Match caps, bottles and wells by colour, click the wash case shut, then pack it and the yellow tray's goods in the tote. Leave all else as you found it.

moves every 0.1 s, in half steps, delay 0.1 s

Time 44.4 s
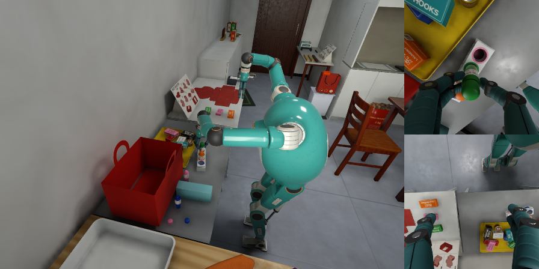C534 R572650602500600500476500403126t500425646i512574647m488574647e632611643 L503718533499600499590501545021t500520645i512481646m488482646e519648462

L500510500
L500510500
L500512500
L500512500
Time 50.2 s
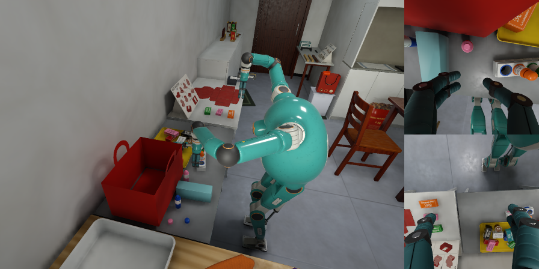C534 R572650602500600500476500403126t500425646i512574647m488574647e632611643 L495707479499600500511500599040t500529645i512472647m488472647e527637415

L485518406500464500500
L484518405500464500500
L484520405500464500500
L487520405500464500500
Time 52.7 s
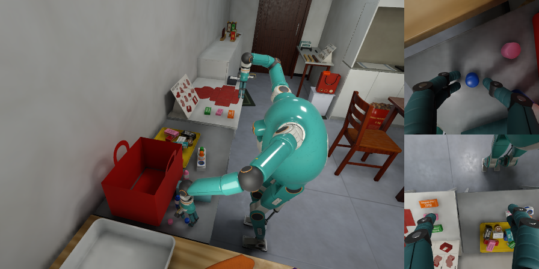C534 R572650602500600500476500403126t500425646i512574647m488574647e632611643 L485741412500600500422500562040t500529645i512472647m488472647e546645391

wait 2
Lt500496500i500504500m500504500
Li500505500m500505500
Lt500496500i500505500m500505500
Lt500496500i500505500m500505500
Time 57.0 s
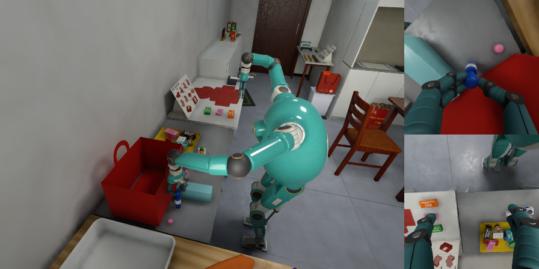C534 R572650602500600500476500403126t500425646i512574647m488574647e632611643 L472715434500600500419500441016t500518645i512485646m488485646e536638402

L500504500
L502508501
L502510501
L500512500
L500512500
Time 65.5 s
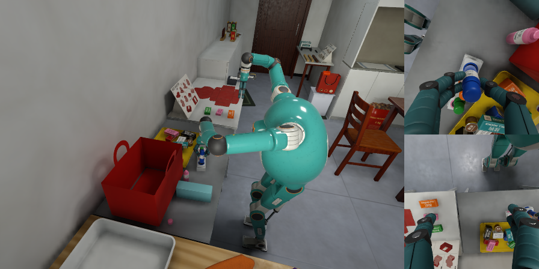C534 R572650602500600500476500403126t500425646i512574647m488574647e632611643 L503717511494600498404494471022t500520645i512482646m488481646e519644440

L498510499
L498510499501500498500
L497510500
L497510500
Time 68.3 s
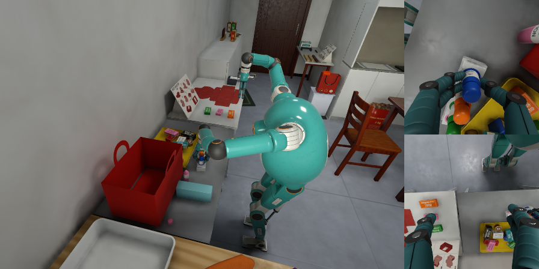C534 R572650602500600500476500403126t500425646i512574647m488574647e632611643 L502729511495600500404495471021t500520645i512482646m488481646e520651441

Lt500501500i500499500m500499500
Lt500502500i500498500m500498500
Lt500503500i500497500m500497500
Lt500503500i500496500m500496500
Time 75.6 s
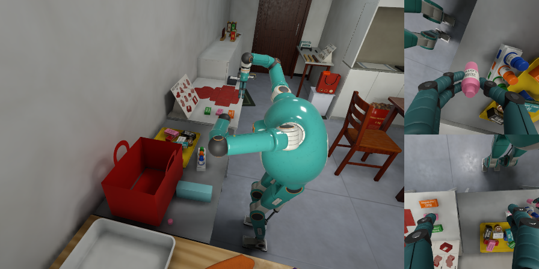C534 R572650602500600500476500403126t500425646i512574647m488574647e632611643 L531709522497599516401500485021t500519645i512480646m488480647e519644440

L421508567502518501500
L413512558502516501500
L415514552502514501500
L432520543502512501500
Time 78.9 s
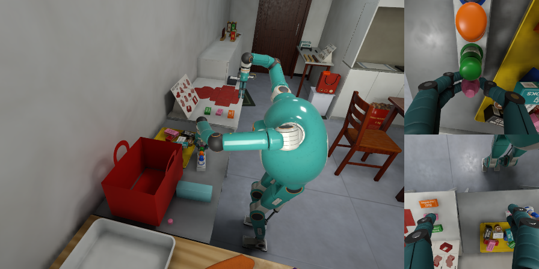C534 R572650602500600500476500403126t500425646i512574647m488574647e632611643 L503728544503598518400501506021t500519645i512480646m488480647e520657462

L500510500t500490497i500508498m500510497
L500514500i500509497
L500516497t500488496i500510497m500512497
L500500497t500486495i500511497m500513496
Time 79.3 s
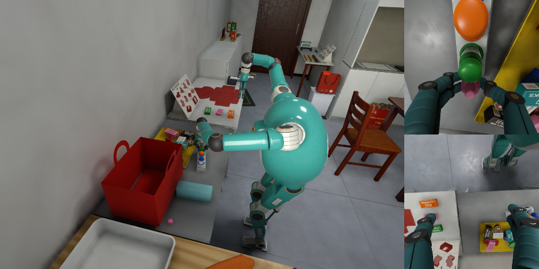C534 R572650602500600500476500403126t500425646i512574647m488574647e632611643 L503729544502598519400501506021t500519645i512480646m488480646e521657463

hold
hold
L500500500
hold
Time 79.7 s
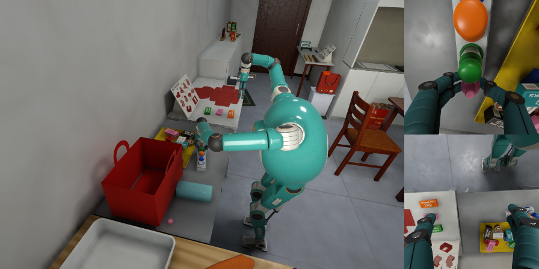C534 R572650602500600500476500403126t500425646i512574647m488574647e632611643 L503729544503598518400502506021t500519645i512480646m488481647e520657463

hold
Lt500492497i500506498m500507498
Lt500499500i500501500m500501500
Lt500501500i500499500m500499500
Lt500502500i500497500m500497500
Lt500503500i500496500m500496500
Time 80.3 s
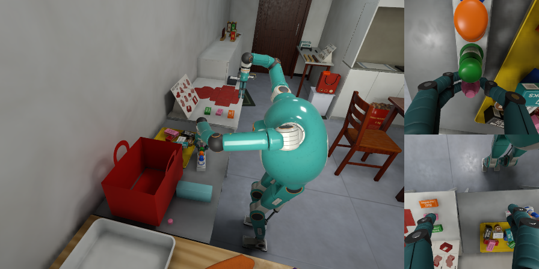C534 R572650602500600500476500403126t500425646i512574647m488574647e632611643 L503729544503598518400501506025t500521646i512479646m488479647e521657463

Lt500508500i500493500m500493500
Li500494500
Li500497500
Li500499500
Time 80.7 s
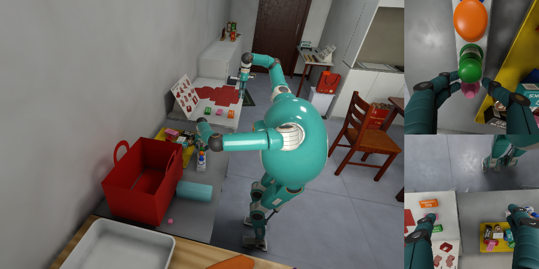C534 R572650602500600500476500403126t500425646i512574647m488574647e632611643 L503729544503598518400501506038t500528646i512473646m488473647e521657463

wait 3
L500498500
hold
L500492500
L500480500
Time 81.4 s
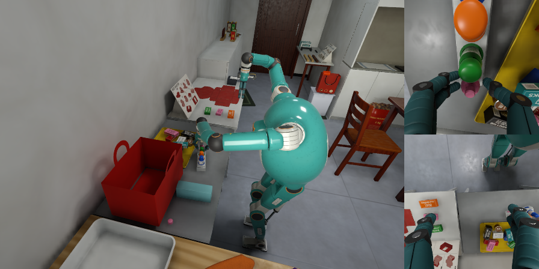C534 R572650602500600500476500403126t500425646i512574647m488574647e632611643 L503729544503598518400501506040t500529646i512472646m488472647e521657463

L498462496
L496442489500496500500
L491430470500488500500
L485432442497480500500
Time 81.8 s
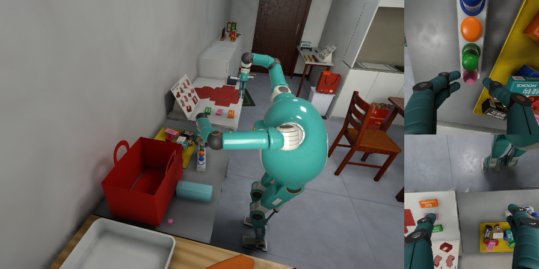C534 R572650602500600500476500403126t500425646i512574647m488574647e632611643 L502718542502598518400501504040t500529646i512472646m488472647e519652461

L480444420496472499500
L477454407496468499500
L475462403497466500500
L475470400497464500500
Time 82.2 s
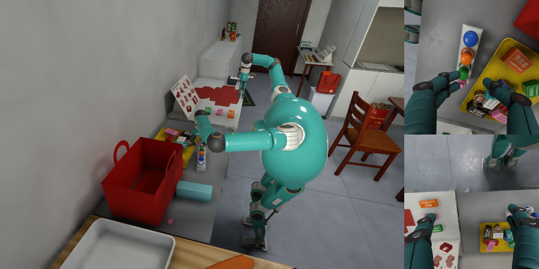C534 R572650602500600500476500403126t500425646i512574647m488574647e632611643 L498706524498599516402500482040t500529646i512472646m488472647e518644445

L472478401497464500500
L470486399497466500500
L469494398497466500500
L469500398498466499500e529482428
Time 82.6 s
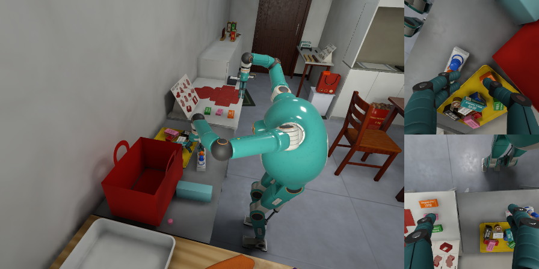C534 R572650602500600500476500403126t500425646i512574647m488574647e632611643 L491702501493599513410499456040t500529646i512472646m488472647e522640427

L467504397500468500500
L466508399499468502500
L466514399499468502500
L466516399499468502500
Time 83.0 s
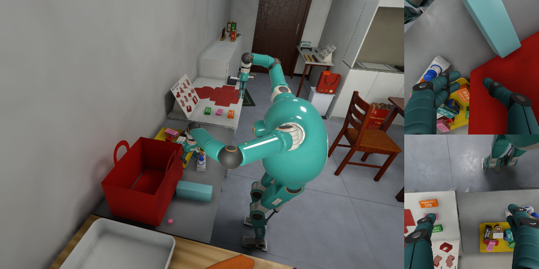C534 R572650602500600500476500403126t500425646i512574647m488574647e632611643 L484703479489599511424499435040t500529646i512472646m488472647e529637411

L465518400499470502500
L466520401502470501500
L467524400502470501500
L466526401499470502500
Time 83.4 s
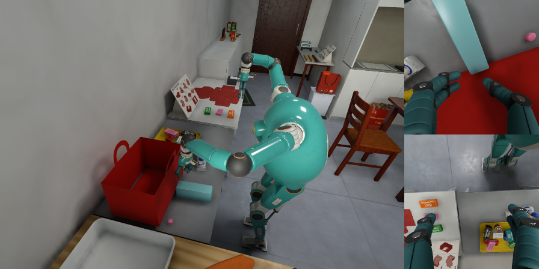C534 R572650602500600500476500403126t500425646i512574647m488574647e632611643 L478707459487599509439499421040t500529646i512472646m488472647e536637401

L468528403499470502500e520498478
L469532404502472501500
L469534404502472501500
L474542405502472501500
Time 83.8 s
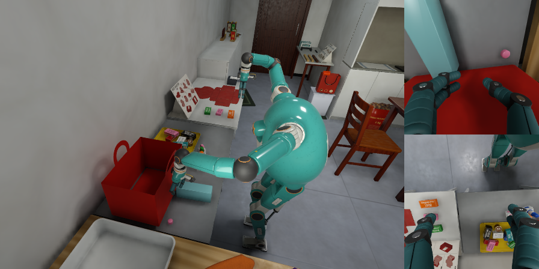C534 R572650602500600500476500403126t500425646i512574647m488574647e632611643 L469714435484599506461499408040t500529646i512472646m488472647e541637396

L477550410502472501500
L481562415500476500500
L487568430500480500500
L493566451500486500500
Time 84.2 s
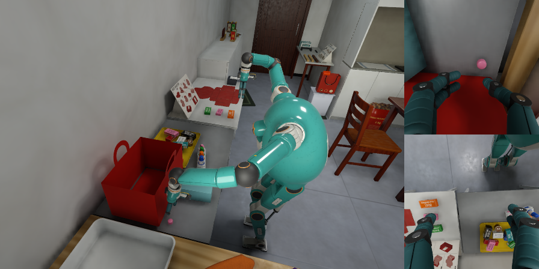C534 R572650602500600500476500403126t500425646i512574647m488574647e632611643 L465726415483598504480500402040t500529646i512472646m488472647e542643394

L497552472499492502500
L499528492
L498508499
hold
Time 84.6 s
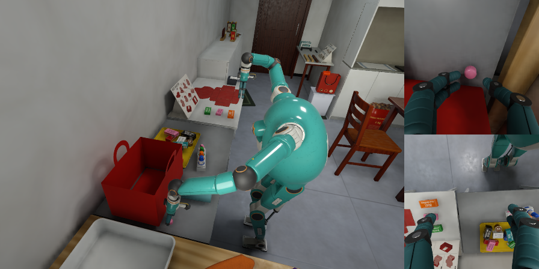C534 R572650602500600500476500403126t500425646i512574647m488574647e632611643 L464735410482598503485500401040t500529646i512472646m488472647e542648395

hold
L503516502501500498500
L503532505
L502536504
L500528500
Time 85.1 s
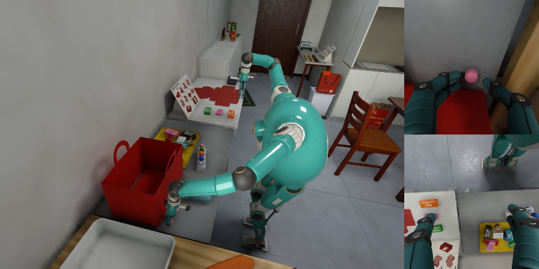C534 R572650602500600500476500403126t500425646i512574647m488574647e632611643 L464738410483599503485500401040t500529646i512472646m488472647e541651396

L502516501
L501510498
hold
Li500498502
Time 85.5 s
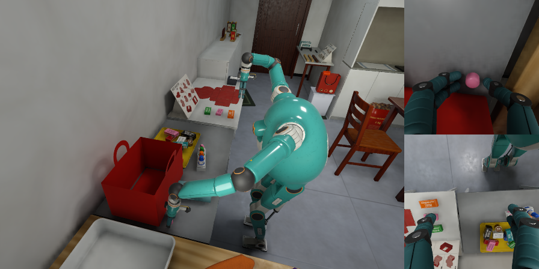C534 R572650602500600500476500403126t500425646i512574647m488574647e632611643 L464741411483598503485501401039t500529646i512473645m488472647e541653397

hold
L500504497i500497502
L500500497i500497502
L501500498500500500500i500497502
L501500498i500497502
hold
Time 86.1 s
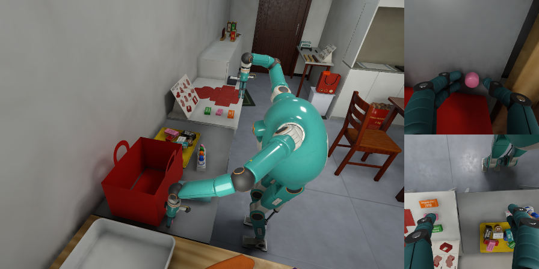C534 R572650602500600500476500403126t500425646i512574647m488574647e632611643 L464741411483598504485501401039t500529646i512473647m488472647e541652397

Li500497501
Lt500495500i500505500m500505500
Li500507500m500506500
Lt500495500m500506500
Lt500495500i500507499m500506500
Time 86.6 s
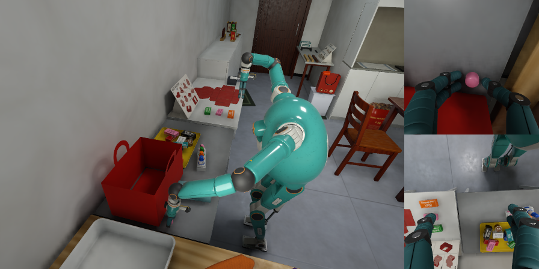C534 R572650602500600500476500403126t500425646i512574647m488574647e632611643 L464741411483598504485501401033t500526646i512475647m488475647e541652397

Lt500495500i500507499m500506500
Lt500495500i500507500m500506500
Lt500495500i500506500m500506500
Lt500499500i500506500m500506500
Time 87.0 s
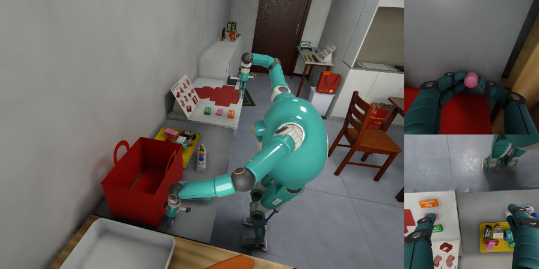C534 R572650602500600500476500403126t500425646i512574647m488574647e632611643 L464741411483598504485501401021t500520646i512482647m488482647e541652397

Lt500496499i500503499m500503499
Lt500490496i500507497m500507497
Lt500483493i500511495m500510495
Lt500482493i500512495m500512495
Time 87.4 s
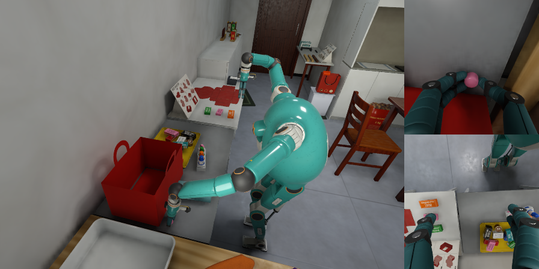C534 R572650602500600500476500403126t500425646i512574647m488574647e632611643 L464741411483598504485501401018t500519646i512484647m488484647e541652397

L500498500t500483493i500513495m500512495
L500488503
L501472508500502500500
L511460532498512499500
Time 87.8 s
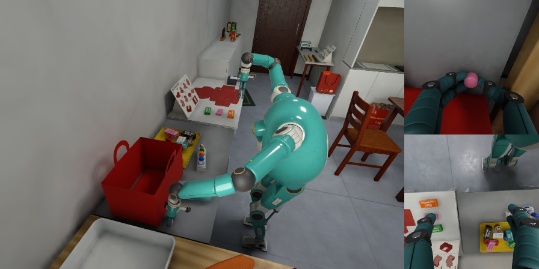C534 R572650602500600500476500403126t500425646i512574647m488574647e632611643 L464740411483598504485501401016t500518645i512484646m488484646e541652396

L521452557498520499500
L528448574498526499500
L531446583498530496500e500464500
L533448587498532496500e492468507
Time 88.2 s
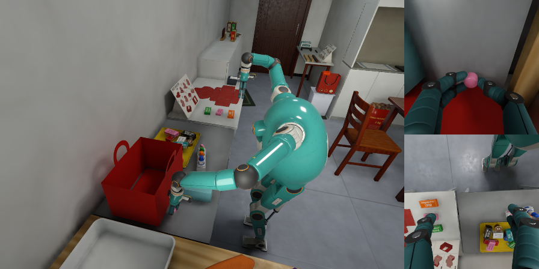C534 R572650602500600500476500403126t500425646i512574647m488574647e632611643 L468730422484599504472500404016t500518645i512484646m488484646e542645394

L533448590500534497500
L533456593500534497500
L531458596500534497500
L532464597500534497500
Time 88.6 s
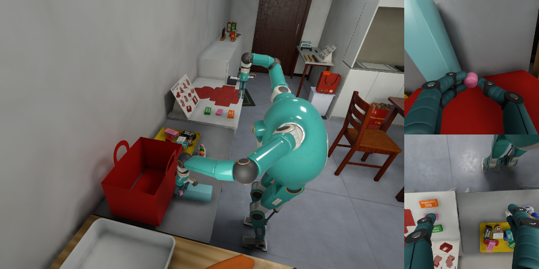C534 R572650602500600500476500403126t500425646i512574647m488574647e632611643 L476719441487599507449499414016t500518645i512484646m488484646e541639396

L531468599500534497500
L530474601500534497500
L528478602501534498500
L527480601501534498500e464500551
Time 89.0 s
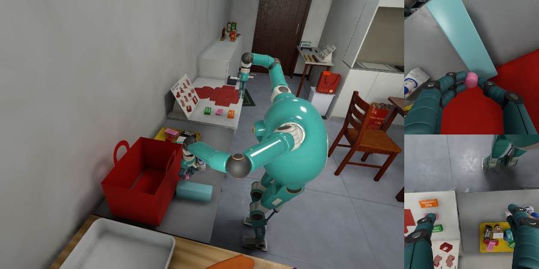C534 R572650602500600500476500403126t500425646i512574647m488574647e632611643 L483712463491599509428500431016t500518645i512484646m488485646e535639403

L526484602501536498500
L526488602501534498500
L526490605501534498500
L526492605503536500500
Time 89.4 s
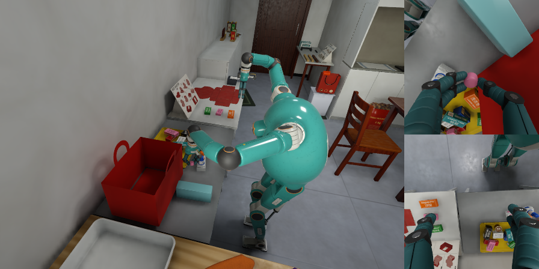C534 R572650602500600500476500403126t500425646i512574647m488574647e632611643 L489708486495599511412501452016t500518645i512484646m488485646e527640415

L526494605503536500500
L526496602503534500500
L526496605504534501500
L527500604504534501500
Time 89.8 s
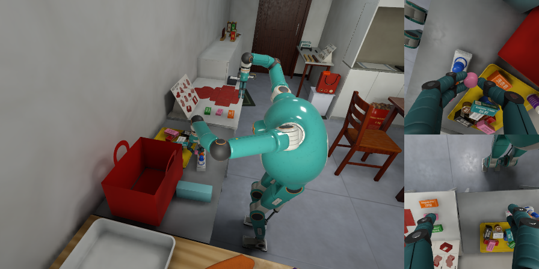C534 R572650602500600500476500403126t500425646i512574647m488574647e632611643 L495707510499599513403502478016t500518645i512484646m488485646e521643432

L527502604504534501500
L527512601504532501500e494508590
L526522595504528501500
L521534573503520502500
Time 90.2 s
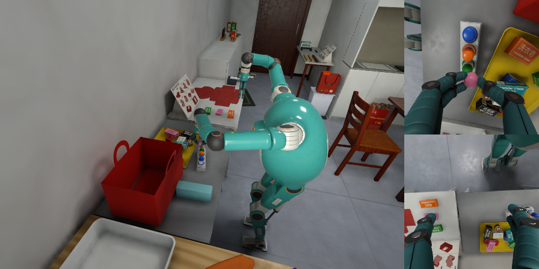C534 R572650602500600500476500403126t500425646i512574647m488574647e632611643 L501708533502599516400502503016t500518645i512484646m488485646e518645452

L515540548502514501500
L507528521
L501512506
L500504500502500501500
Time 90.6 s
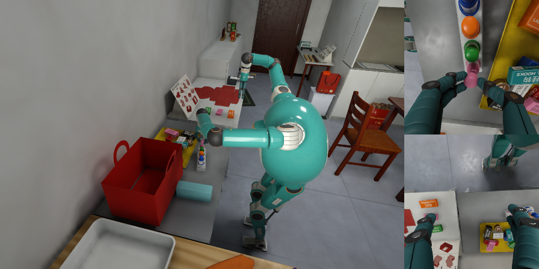C534 R572650602500600500476500403126t500425646i512574647m488574647e632611643 L504714544504599516401501515016t500518645i512484646m488485646e519649463

hold
hold
hold
L500502500
L498506499
